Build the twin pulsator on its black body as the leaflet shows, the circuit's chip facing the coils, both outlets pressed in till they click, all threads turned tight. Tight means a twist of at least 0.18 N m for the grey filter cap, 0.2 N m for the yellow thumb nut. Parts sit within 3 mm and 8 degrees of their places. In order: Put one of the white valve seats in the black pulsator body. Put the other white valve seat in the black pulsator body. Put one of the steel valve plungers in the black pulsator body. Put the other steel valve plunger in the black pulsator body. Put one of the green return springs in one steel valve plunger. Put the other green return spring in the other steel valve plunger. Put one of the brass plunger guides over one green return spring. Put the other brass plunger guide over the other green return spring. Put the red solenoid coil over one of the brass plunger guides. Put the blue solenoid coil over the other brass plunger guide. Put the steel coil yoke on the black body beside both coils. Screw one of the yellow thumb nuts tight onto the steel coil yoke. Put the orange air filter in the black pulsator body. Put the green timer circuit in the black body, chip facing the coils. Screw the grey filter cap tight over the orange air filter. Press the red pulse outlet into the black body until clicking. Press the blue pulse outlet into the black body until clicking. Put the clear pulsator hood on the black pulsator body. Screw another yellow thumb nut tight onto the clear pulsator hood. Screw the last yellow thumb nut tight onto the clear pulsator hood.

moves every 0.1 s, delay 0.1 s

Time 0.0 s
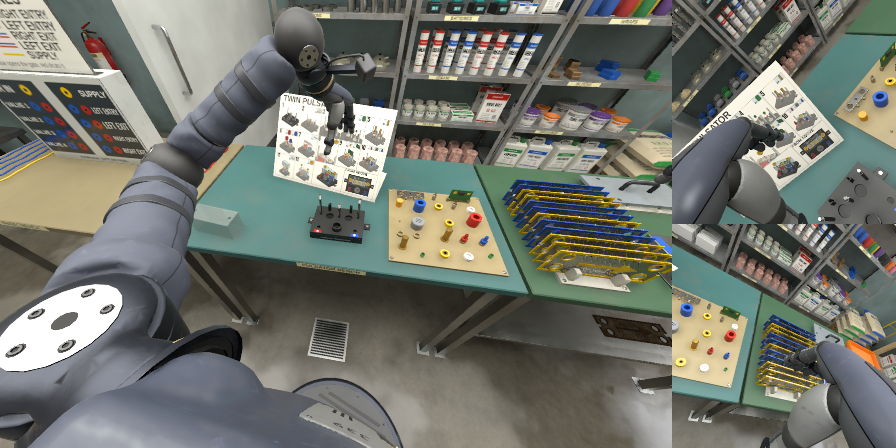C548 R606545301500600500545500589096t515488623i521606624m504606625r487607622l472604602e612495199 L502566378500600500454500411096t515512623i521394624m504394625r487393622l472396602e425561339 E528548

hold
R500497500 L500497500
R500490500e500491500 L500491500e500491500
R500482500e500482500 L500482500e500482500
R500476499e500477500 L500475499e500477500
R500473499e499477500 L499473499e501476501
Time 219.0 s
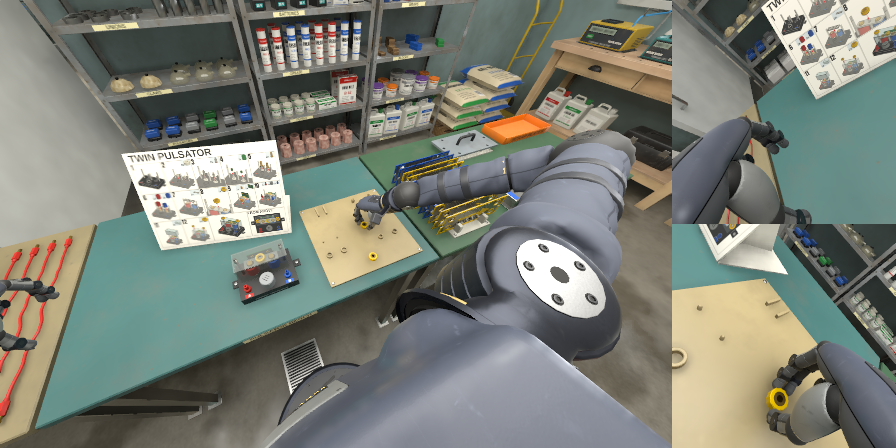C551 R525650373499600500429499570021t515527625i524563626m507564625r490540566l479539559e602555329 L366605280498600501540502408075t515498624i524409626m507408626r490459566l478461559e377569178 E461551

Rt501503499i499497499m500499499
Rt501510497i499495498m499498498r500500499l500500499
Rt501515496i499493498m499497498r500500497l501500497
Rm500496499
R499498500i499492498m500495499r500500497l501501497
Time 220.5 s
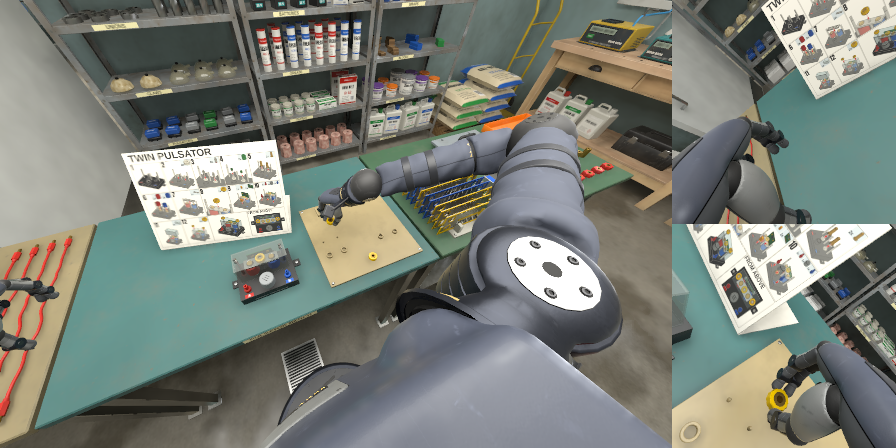C551 R491633363500600500429500570019t514529624i524562626m506563625r490542557l479541552e583554343 L366605280498600501540502408075t515498624i524409626m507408626r490459566l478461559e377569178 E461551

R453488480
R454488478
R455488476
R457488475e453496514
R458488472e451495511
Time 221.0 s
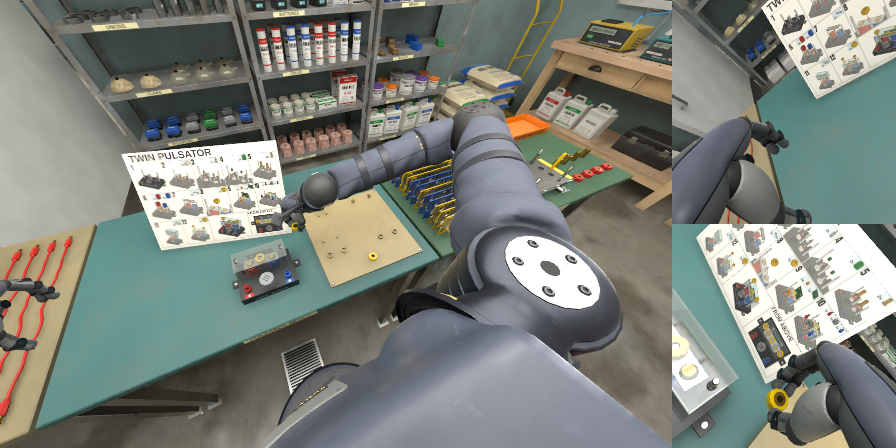C551 R467627350500600500429500570019t514529624i524563626m506563625r490542556l478542551e559553352 L366606280498600501540502408075t515498624i524409626m507408626r490459566l478461559e377569178 E461551

R459487471e452495508
R460488469
R461488468e450493501
R461488467e449491498
R462489468e449493494 L500500500
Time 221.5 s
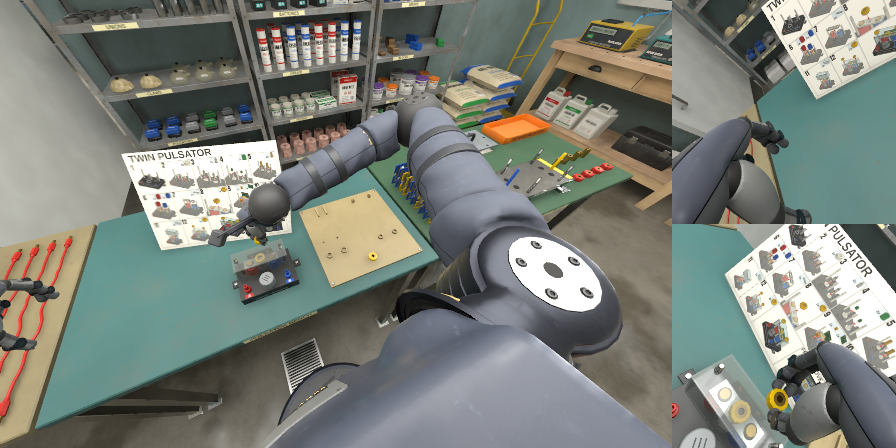C551 R445620334500600500429500570019t514529624i524563626m506563625r490542556l478542551e532550354 L366605280498600501540502408075t515498624i524409626m507408626r490459566l478461559e377569178 E461551

R467494472e456499492
R474499478500500501500e466501492
R486501488e483502496
Le500501500
hold
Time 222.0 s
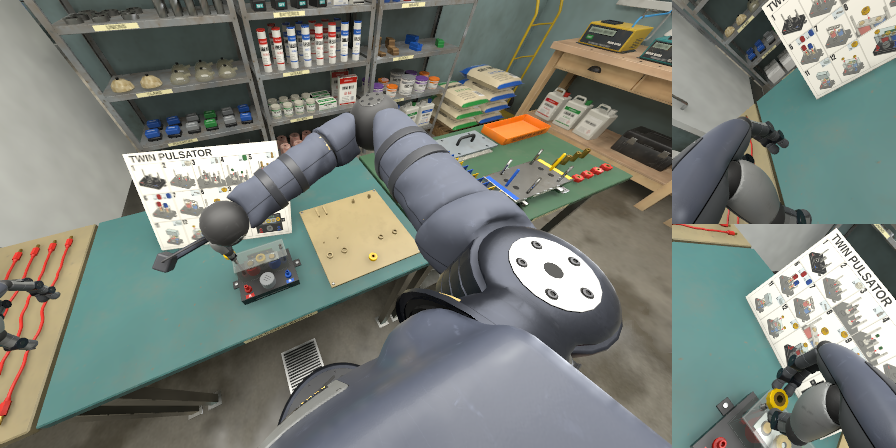C551 R434619324499600500429499570019t514529624i524563626m506563625r490542556l478542551e518551351 L366606281498600501540502408075t515498624i524409626m507408626r490459566l478461559e377569178 E461551

hold
R500499500
hold
R501504500
R501512501499500501500
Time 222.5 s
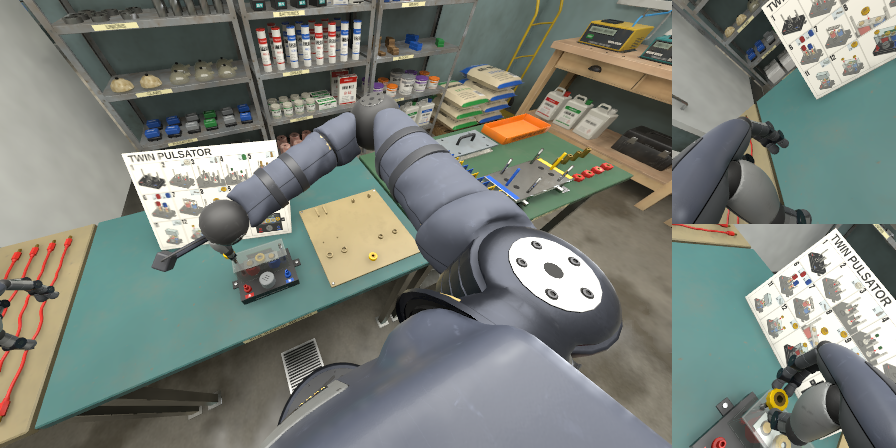C551 R434619324499600500429499570019t514529624i524563626m506563625r490542556l478542551e518551351 L366605281498600501540502408075t515498624i524409626m507408626r490459566l478461559e377569178 E461551

R501515501
R501512501
R500509500
R500507499
R500505500500511500500
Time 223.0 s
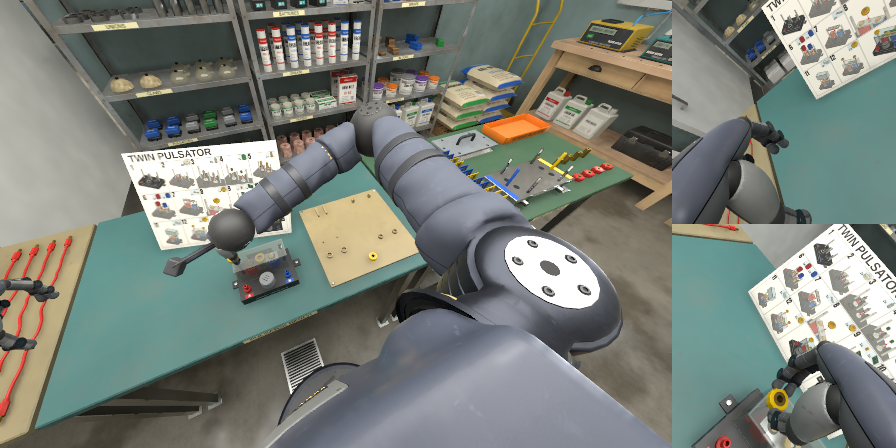C551 R434625325498600499429499570019t514529624i524563626m506563625r490542556l478542551e518554351 L366605280498600501540502408075t515498624i524409626m507408626r490459566l478461559e377569178 E461551

R500502500500532501500
R500500499500535501500
R500500499501520500500
Rt504514496m499494497r500501499
hold
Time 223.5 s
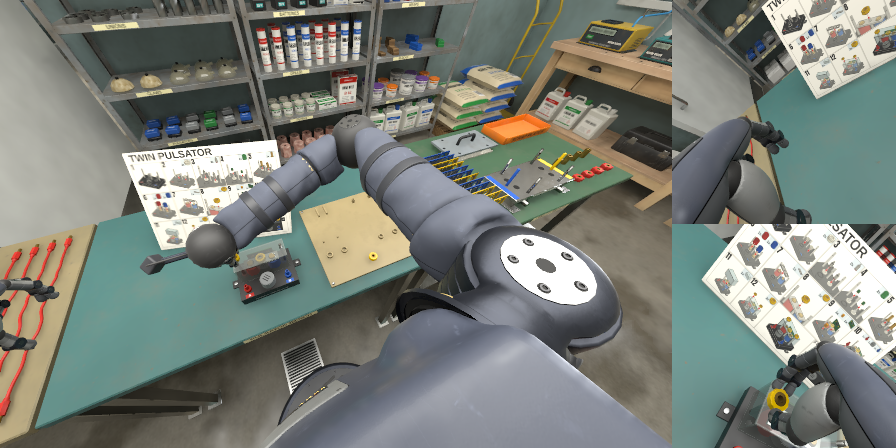C551 R435626325498600501461498592019t514529624i524563625m506563625r490542556l478542551e509558348 L366605281498600501540502408075t515498624i524409626m507408626r490459566l478461559e377569178 E461551

hold
R498500504499500498500t501507498i499495499m500497499
R495500507t499500500i500499500m501500501r500499500
R487499508500500499500t499499500i500502500m501503501
R481500508t500500499i500505500m500505500
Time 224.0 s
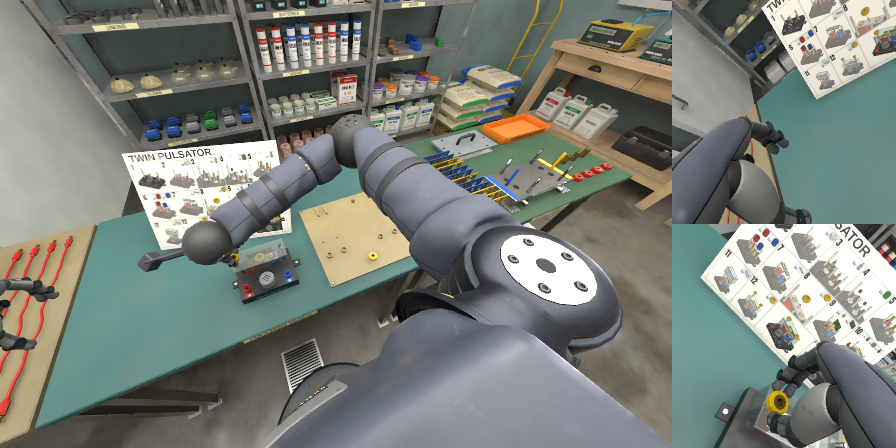C551 R432626326500600500460500592025t512522625i524562625m506563625r490542556l478542551e507558347 L366605281498600501540502408075t515498624i524409626m507408626r490459566l478461559e377569178 E461551

R482501513t502502499i500506500m500506500
R488501518t502502499i500509500m500507500r500499502l500499501
R500500521r500499503l501498505
R512499520r500499507l500499504
R520499513l501498504
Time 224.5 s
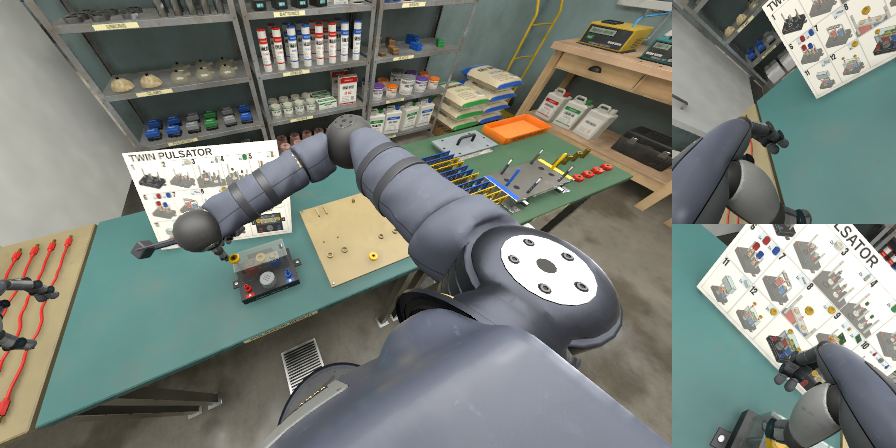C551 R429626333499600500461500592036t522521624i524572625m506571625r490541560l478540554e509557347 L366606281498600501540502408075t515498624i524409626m507408626r490459566l478461559e378569178 E461551

R524500504m500501500r500499504l500499504
R520501491t492496500r500499503l501499504
R512501483t494493501r500500502
R500501480t497493501r500500502
R489501482t500494501l500500501
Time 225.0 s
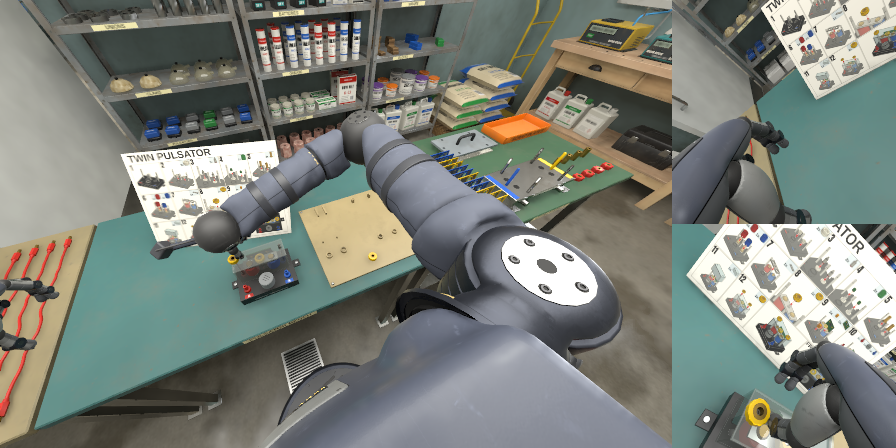C551 R435626330499600500460500592036t512521624i524572625m506572625r490540565l479539559e512557349 L366605280498600501540502408075t515498624i524409626m507408626r490459566l478461559e377569178 E461551

R482500490t502497501r500500501
R480500499
R483500509t504502500
R490500516t503504500
R501500520t502505500
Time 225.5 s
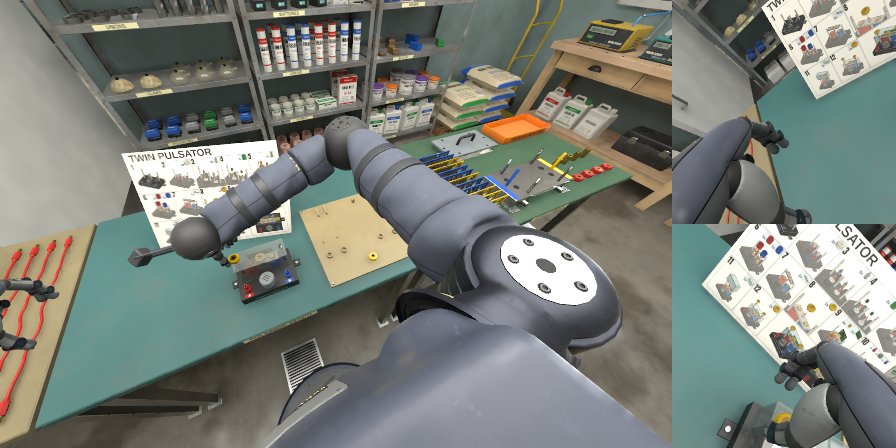C551 R427626330500600500460500592042t516516625i524572625m506572625r490540566l478539560e506558346 L366605281498600501540502408075t515498624i524409626m507408626r490459566l478461559e377569178 E461551

R512500518t500506499
R520500512t497506499
R524501504t492504499
R521501492t490498500
R514501482t492494501
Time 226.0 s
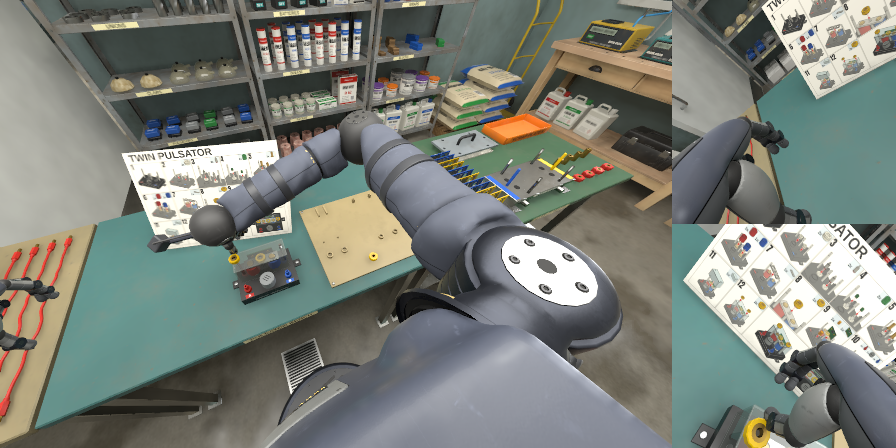C551 R435626334499600500461500592029t516528623i524572625m506572625r490540566l478539560e513557349 L366605280498600501540501408075t515498624i524409626m507408626r490459566l478461559e377569177 E461551

R501501479t495492501
R489501481t499494501
R481500489t503496501
R479500499t505499501
R483500509t507502500
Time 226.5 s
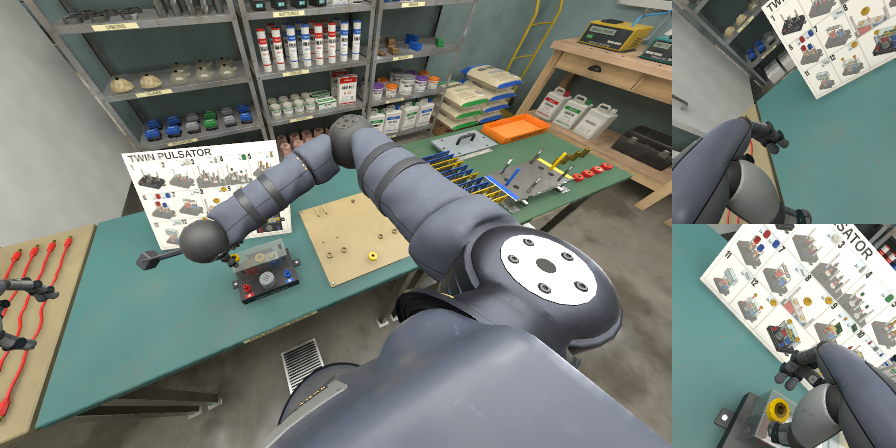C551 R430626327500600500460500592042t511515625i524572625m506572625r490540566l478539560e506558346 L366605281498600501540502408075t515498624i524409626m507408626r490459566l478461559e377569178 E461551

R490500517t506505500
R501500520t503505499
R511500518t500505499
R520501511t498504499
R524501502t494501500
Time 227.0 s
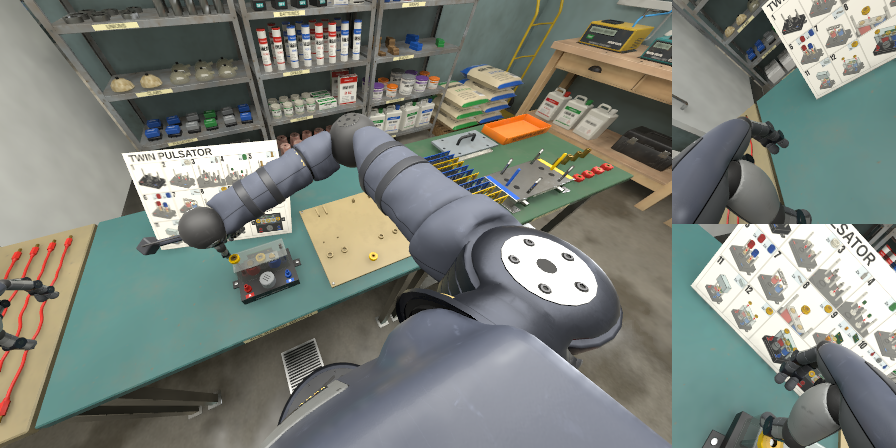C551 R431626335499600500461500592032t521525623i524572625m506572625r490540566l478539560e511557348 L366605280498600501540502408075t515498624i524409626m507408626r490459566l478461559e377569178 E461551

R521501491t493497501
R513501483t493493501
R501501479t496490502
R491501480t499490501
R491501486t502491501
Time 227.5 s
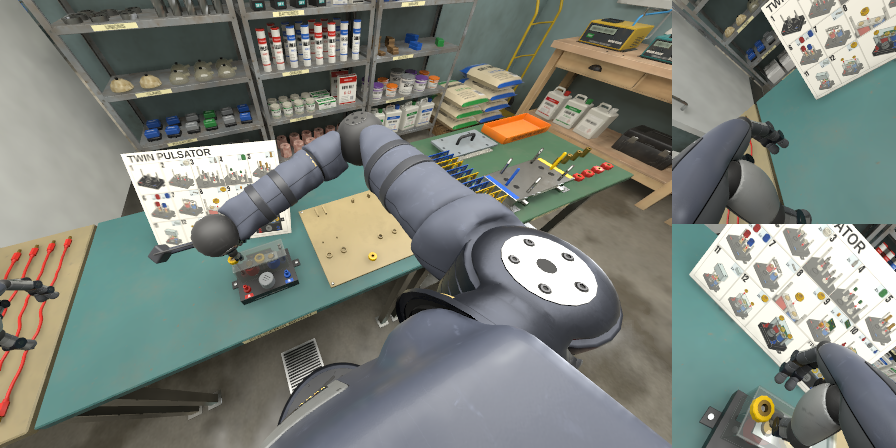C551 R434626328500600500460500592036t509521624i524572625m506572625r490540566l478539560e510558348 L366605280498600501540502408075t515498624i524409626m507408626r490459566l478461559e377569178 E461551

Rt505495501
Rt504500500
Rt502504500
hold
hold
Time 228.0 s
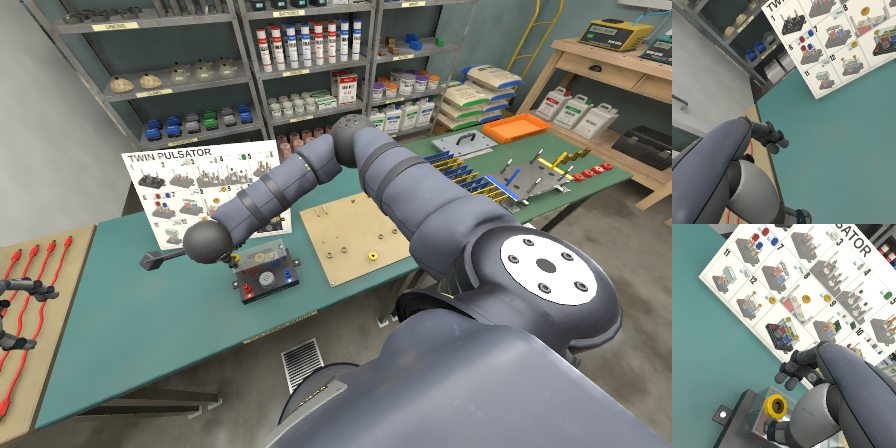C551 R433627327500600500460500592038t515519624i524572625m506572625r490540566l478539560e509558347 L366605280498600501540502408075t515498624i524409626m507408626r490459566l478461559e377569178 E461551

R490500501t500502500
R482499503
R482499510t502504500
R489500517t503506499
R501500521t501507499
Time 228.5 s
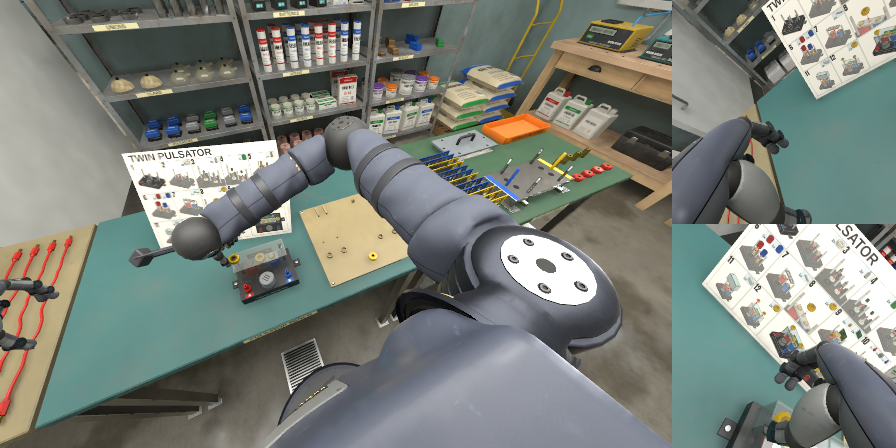C551 R427627330500600500460500592040t516517625i524572625m506572625r490540566l478539560e506558346 L366605281498600501540502408075t515498624i524409626m507408626r490459566l478461559e377569178 E461551

R513500519t499507499
R521500511t497505499
R523501500t495501500
R518501489t495497500
R509500482t497495501
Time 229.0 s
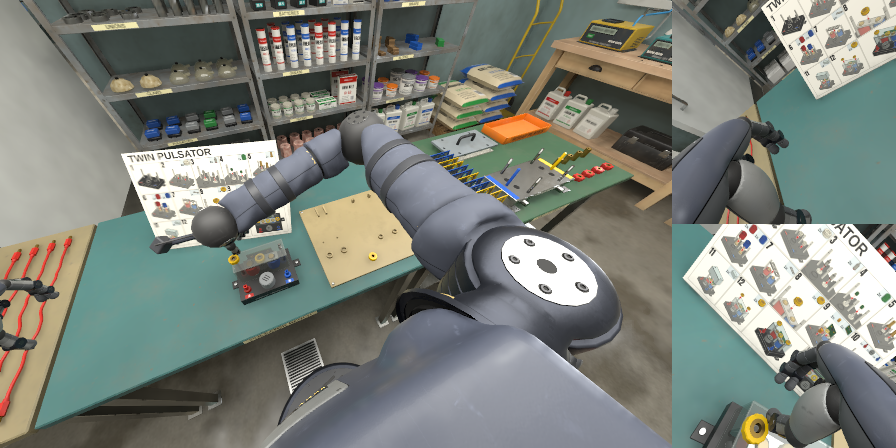C551 R435627333499600500460500592031t514527623i524572625m506572625r490540566l478539560e513557349 L366605280498600501540502408075t515498624i524409626m507408626r490459566l478461559e377569178 E461551

R497500481t499495501
R487501482t501494501
R480500491t504496501
R477499500t507498501
R482499511t507502500
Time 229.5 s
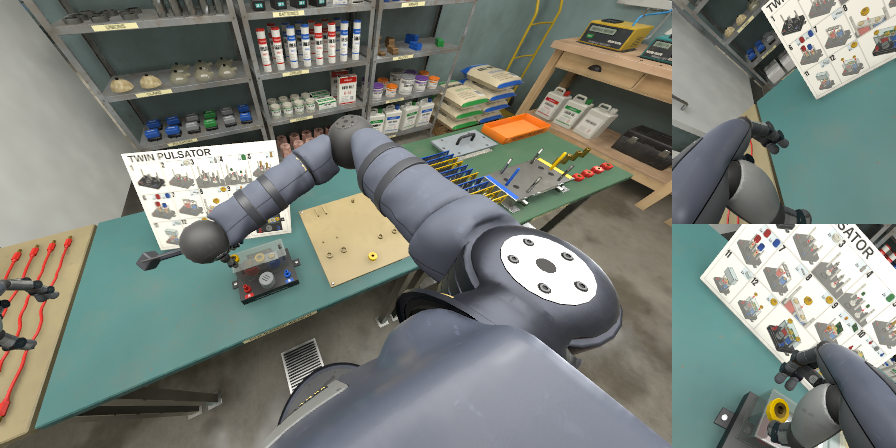C551 R430627327500600500460500592042t512515625i524572625m506572625r490540566l478539560e506558346 L366605281498600501540502408075t515498624i524409626m507408626r490459566l478461559e377569178 E461551

R491500519t505506500
R505501520
R515500517t500505499
R522500508t497503499
R523501498t494500500
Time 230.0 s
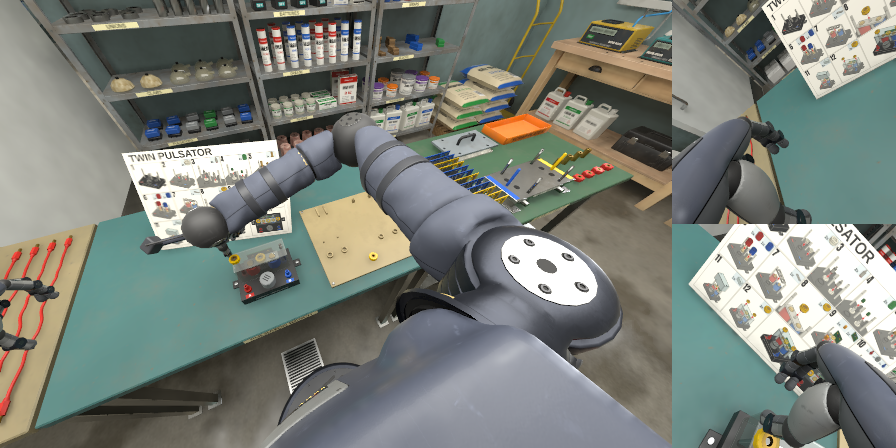C551 R432626335499600500461500592031t522527623i524572625m506572625r490540566l478539560e512557348 L366605280498600501540502408075t515498624i524409626m507408626r490459566l478461559e377569178 E461551

R517501487t493496501
R507501480t494493501
R495501478t496491501
R485501482t499490501
R479500491t503492501
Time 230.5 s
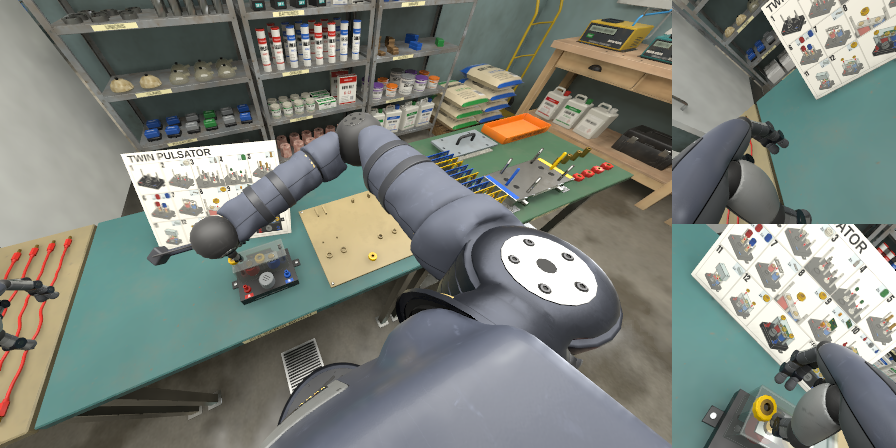C551 R434627328500600500460500592035t509523624i524572625m506572625r490540566l478539560e511557348 L366605280498600501540502408075t515498624i524409626m507408626r490459566l478461559e377569178 E461551

R478500502t506497501
R484500513t508502501
R494500519t506506500
R507500520t504509500
R517500516t500510499
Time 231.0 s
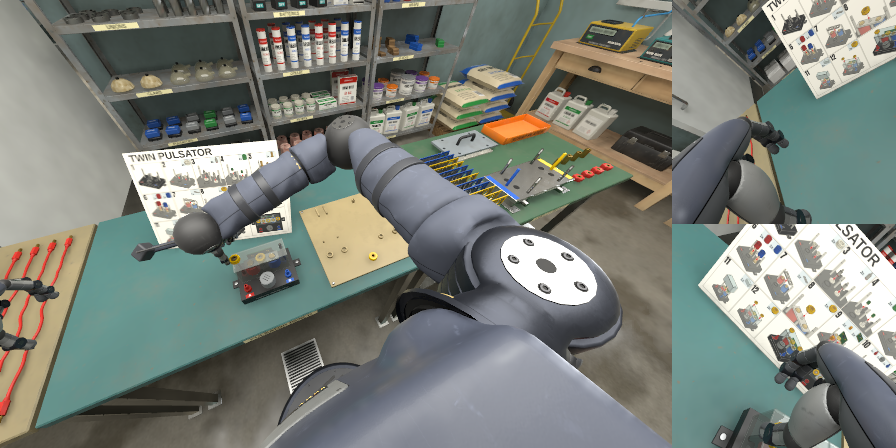C551 R428627332500600500460500592044t519513625i524572625m506572625r490540566l478539560e507558346 L366605281498600501540502408075t515498624i524409626m507408626r490459566l478461559e377569178 E461551

R522501507t494510499
R524501498t491506500
R518501487t489498501 L503498501
R507501480t488493501 L502499500
R492501478t491489501
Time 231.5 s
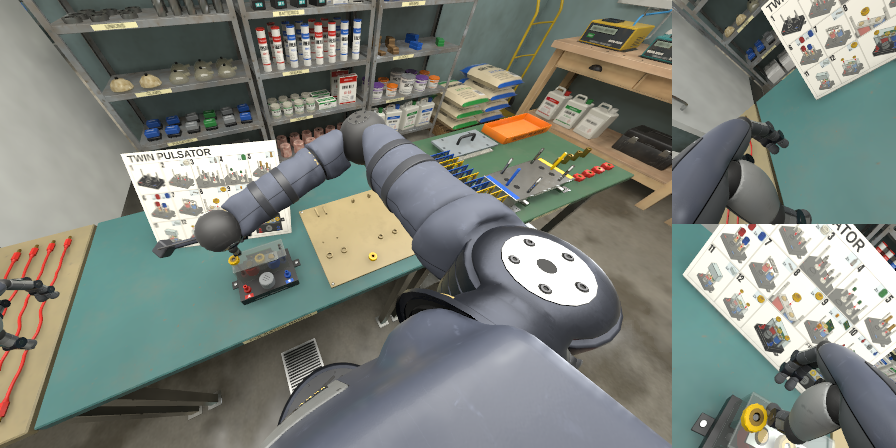C551 R436627331499600500461499592026t515531623i524572625m506572625r490540566l478539560e512557348 L366605280498600501540502408075t515498624i524409626m507408626r490459566l478461559e376569178 E461551

R484501481500496499500t495488501 L498501498
R489501483500482499500t501486502
R498500485499467500500t508488503
R505500492500460500500t511494502 L500499499
R508500499500462501500t506501500 L501499500
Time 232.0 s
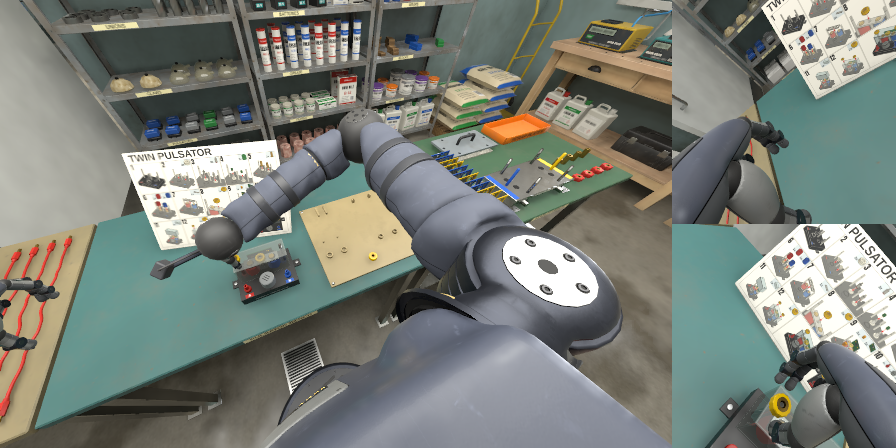C551 R434627324501600501428500570041t511517625i524573625m506572625r490540566l478539560e516555350 L366605281498600501540502408075t515498624i524409626m507408626r490459566l478461559e377569178 E461551

R506500501500476501500t504504500
R502499501500490501500
R499500499500498500500t501503500
R499500499
Rt500504500i500496500m500496500
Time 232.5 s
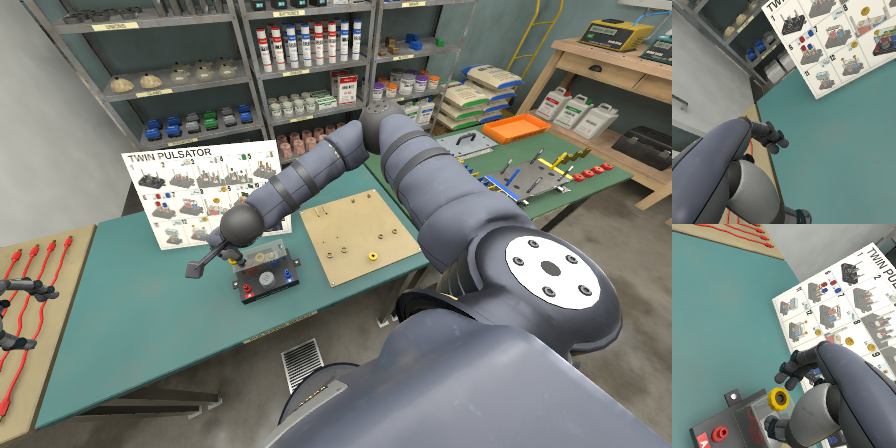C551 R435627324500600501415499552037t515521624i524573625m506572625r490540566l478539560e522554352 L366605281498600501540502408075t515498624i524409626m507408626r490459566l478461559e377569178 E461551

Rt500505500i500495500m500495500
Rt500505500i500495500m500495500
Rt500505500i500495500m500495500
Rt500504500i500495500m500495500
Rt500504500i500495500m500495500
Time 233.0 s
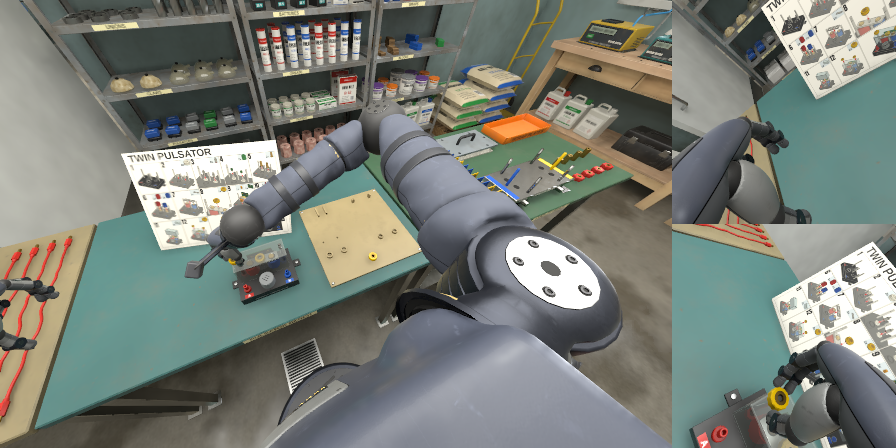C551 R435627325500600501415499552023t515528624i524566626m506566625r490540566l478539560e522554352 L366605280498600501540502408075t515498624i524409626m507408626r490459566l478461559e377569178 E461551

Rt500505500i500499500m500501500
Rt500503499i499498499m500498499
Rt501508498i499495499m500496498r500501498l500501498
Rt501512496i499492498m499492497r500500497l501500497
R500500500500503500500t501513496i499491498l501501497
R500500499499519500500t501514496m500492497r500500497l501501497
R500500499499536500500r500500497
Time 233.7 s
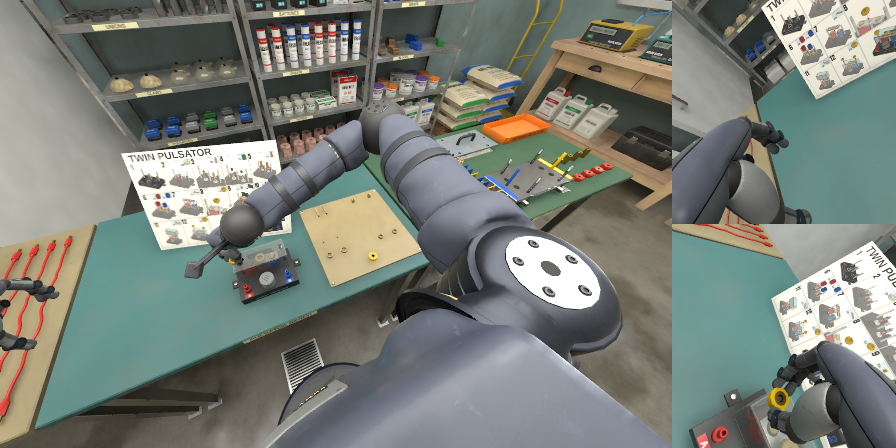C551 R435627324500600500417500556019t514530624i524564626m506564625r490540563l479540557e520555351 L366605280498600501540502408075t515498624i524409626m507408626r490459566l478461559e377569178 E461551

R500500500500544500500t503513496l500500498
R500500500500546500500t505513496m499491497r500500497l500500498
R501500500500546500500
R502500500500546499500t507513496m499490496r500501497l500501498
R502500500500546499500e466506480
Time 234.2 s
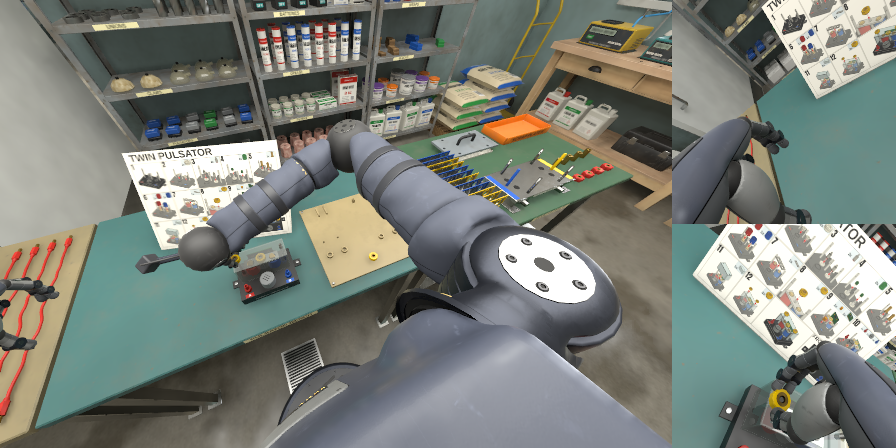C551 R434627324499600500483500599017t512531624i524561625m507566626r490540559l479540554e502562343 L366605280498600501540502408075t515498624i524409626m507408626r490459566l478461559e378569178 E461551

R502501500500547499500e466489480
R503501500500547499500t509512497m499488496r500501499l500501498e469479481
R503500500500547499500e473478481
R503500500499547500500t512512498r500501499e477480482
R504500499499544500500t514512497r499501499e483489485
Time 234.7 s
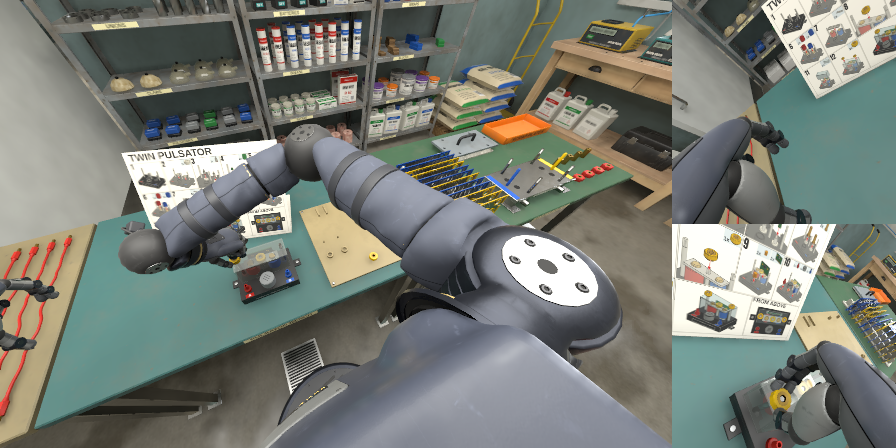C551 R434627325499600501562500578016t510532623i525559625m507567626r490542557l478542551e487554333 L366605280499600501540501408075t515498624i524409626m507408626r490459566l478461559e378569178 E461551

R505500497499528499500t507512497i498500500m499487495r499501499e492501492
R505500495499511499500e499504498
Rt497509497i499499499e499501499
hold
Rt495510497r500501500
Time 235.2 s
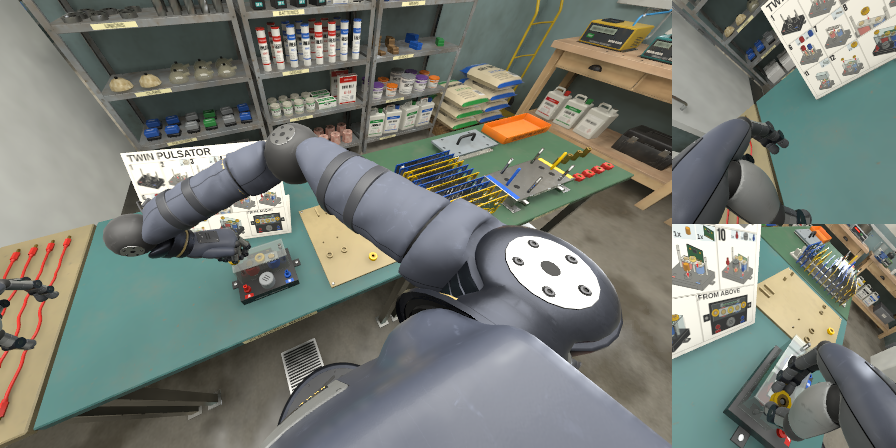C551 R434627325500600501585499553014t522533624i523559625m507565625r490542556l478542551e484554330 L366605280498600501540501408075t515498624i524409626m507408626r490459566l478461559e377569177 E461551

R503500495499501500500t495511496
R502500495499506501500t495512496m499488495e501509501
R502500495499513500500t495513496e502514500
R502500495499521500500t495513496e500521498
R502500495499526500500e500522497
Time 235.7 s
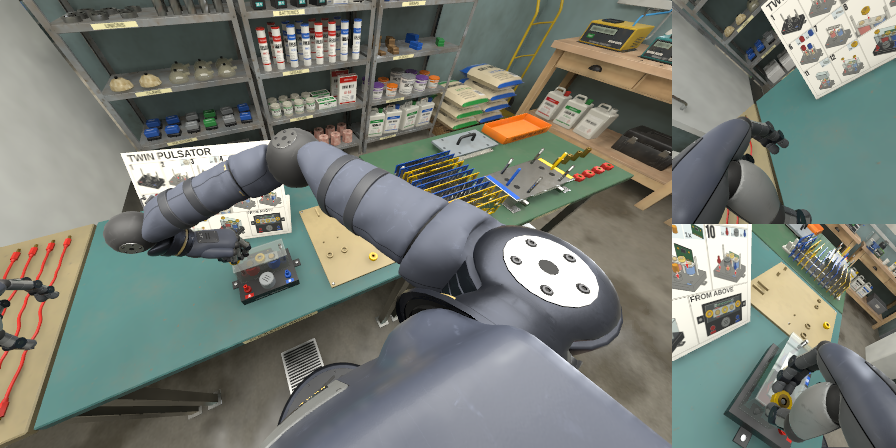C551 R434627325500600501591499541015t519532624i523559624m508565626r490543556l478542551e484559330 L366606280498600501540501408075t515498624i524409626m507408626r490459566l478461559e377569177 E461551

R502500495499518501500e500513499
Re500506500
Ri500500501
R501500494498500500500
hold
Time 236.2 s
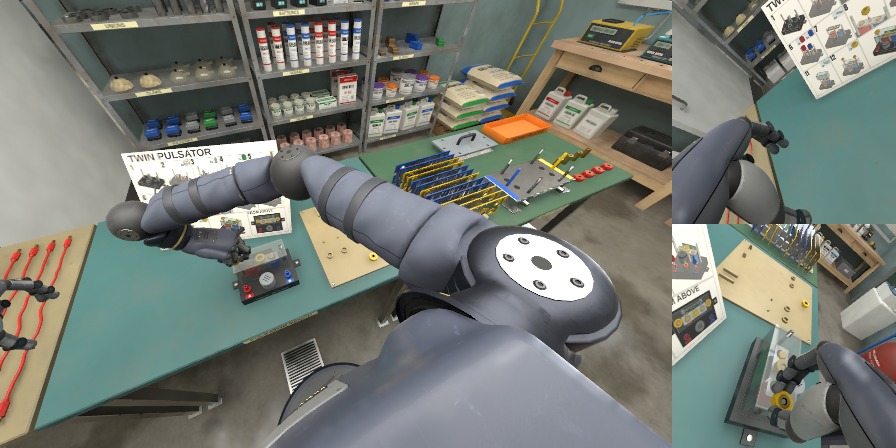C551 R434627325500600502598500521015t516532624i524558624m507565626r490543556l478542551e484563329 L366606280498600501540501408075t515498624i524409626m507408626r490459566l478461559e377569177 E461551

hold
R502500494499506500500
R502500494499514501500
R501500495499522501500e499503499
R501500495499525501500e501503500
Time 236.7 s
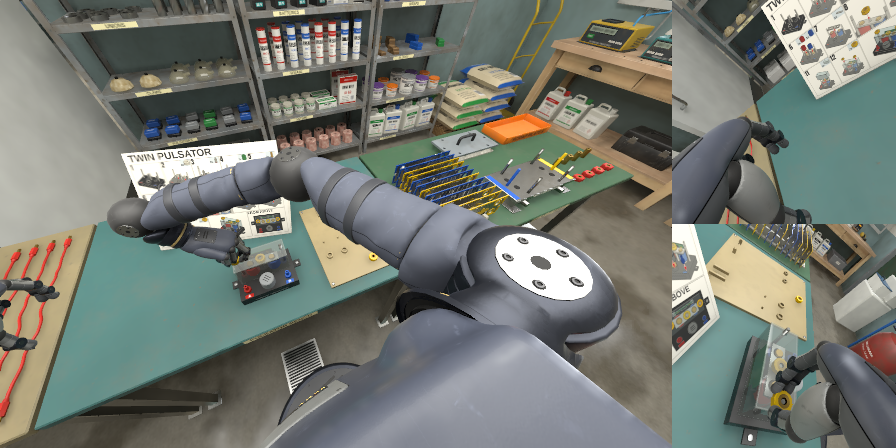C551 R434627325500600501600500507015t514531624i524557624m507565626r490543556l478542551e484563329 L366606280498600501540501408075t515498624i524409626m507408626r490459566l478461559e378569177 E461551

R501500494499518500500t502515495i499502500m498486494
hold
hold
Rt503517495i500498499m499488495
Rt502513496m499491496
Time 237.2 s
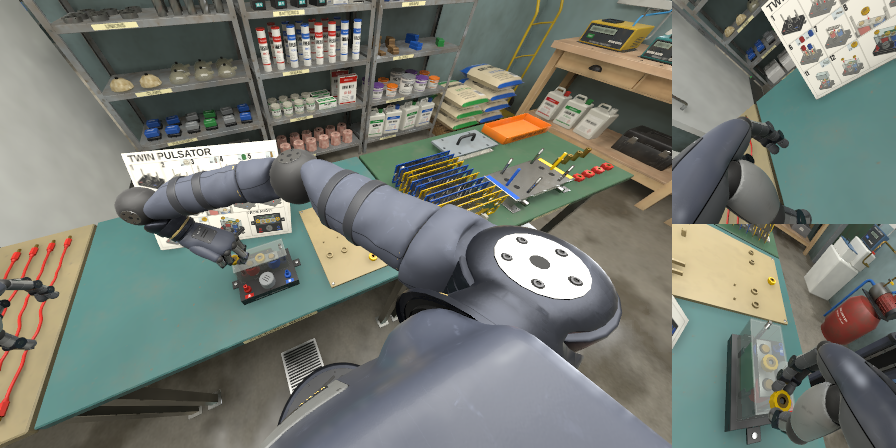C551 R434627325501600501599499486017t514530624i524560625m507565625r490543556l478542551e484564329 L366605280498600501540501408075t515498624i524409626m507408626r490459566l478461559e377569177 E461551

Rt501504499i500499500m500497499
Rt500499500i500501500m500501500
Rt500498500i499503500m500502500
Rt499497500i499504500m500503500
Rt499497500i500504500m500504500
Rt500495500i500508500m500504500r500498503l500498504
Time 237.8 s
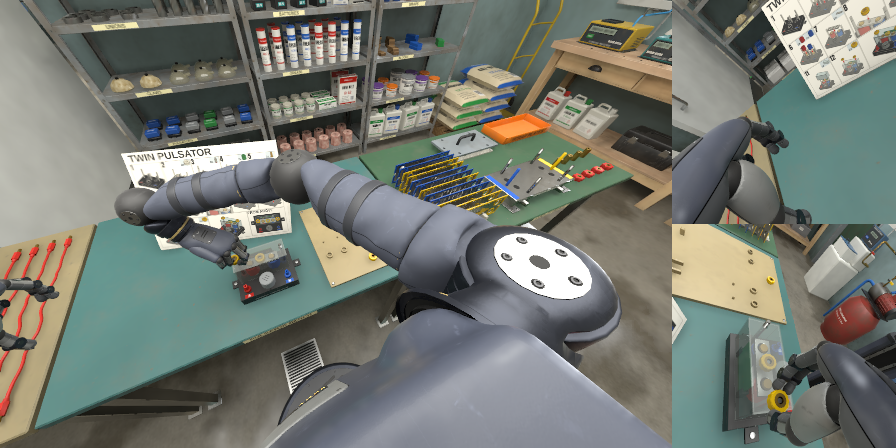C551 R434627325501600500599499486024t514526624i524564625m507567625r490543556l478542551e484564329 L366605280498600501540502408075t515498624i524409626m507408626r490459566l478461559e377569178 E461551

R500500500500500501500t501497500i500508500m499503500r500499503l500499503 L500500500
Ri500505500r500498507l501498506
R500500501i500501500r500500504
R500498501r500500504l500500503
R500486500500498500500r500500502l500500502e500487502
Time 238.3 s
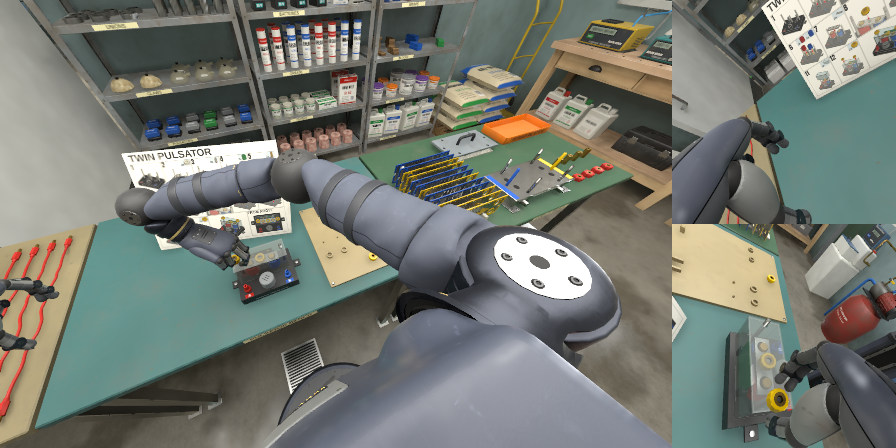C551 R434627325500600500599500486033t515523624i524572625m506571626r490541563l479539557e484564330 L366605280498600501540502408075t515498624i524409626m507408626r490459566l478461559e377569178 E461551

R501474500500495500500r500500502e500473504
R507470501500484500500e505462508
R515475502500473500500r500499501l501500501e510455510
R525487504500467500500r500499501e516454512
R534499506500466499500e524466516
